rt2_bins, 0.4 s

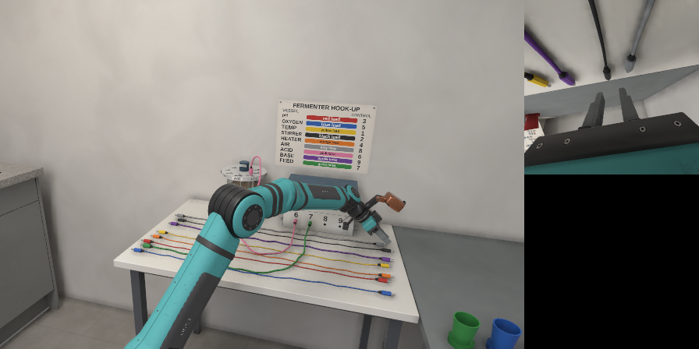R 911 -562 57, 15 -73 -67, 98 20 0, 27. Camera -336 -468 652, 91 30 -30, 33 -94 4

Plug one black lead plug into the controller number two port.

0 128 128 117 128 128 128 193
